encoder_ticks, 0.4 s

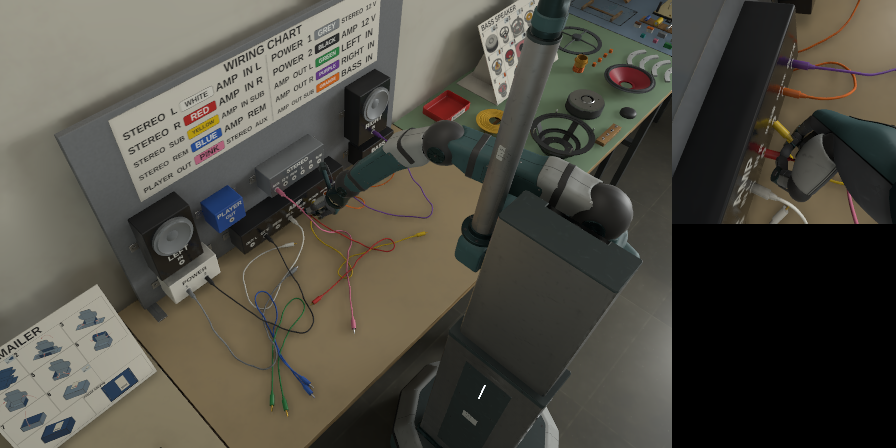R joints -103 81 63 10 126, -115 690 47, -62 55 -56, 66 -1 -75, 0, tips 18 38 107, 20 49 102, 7 45 63. Torso joints 803. Base. Camera -821 -157 1326, 45 46 -77, 71 -70 0
879,2966,2763,2163,3485,0,18,38,107,20,49,102,7,45,63,803,0,0,2048

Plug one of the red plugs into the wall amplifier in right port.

877,2973,2752,2165,3479,0,21,60,91,22,39,97,7,45,63,803,0,0,2048
